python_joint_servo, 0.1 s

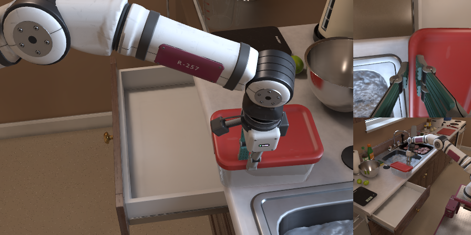R joints 103 62 -4 47 17 74 -17, 93 -688 1014, 23 -1 -97, 97 -5 23, 11. Torso joints 486. Camera -489 -485 1667, 74 -8 -67, -13 -99 -4
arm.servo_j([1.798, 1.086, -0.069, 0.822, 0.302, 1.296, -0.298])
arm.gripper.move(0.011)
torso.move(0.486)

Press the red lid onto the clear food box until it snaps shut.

arm.servo_j([1.780, 1.078, -0.076, 0.835, 0.296, 1.288, -0.283])
arm.gripper.move(0.000)
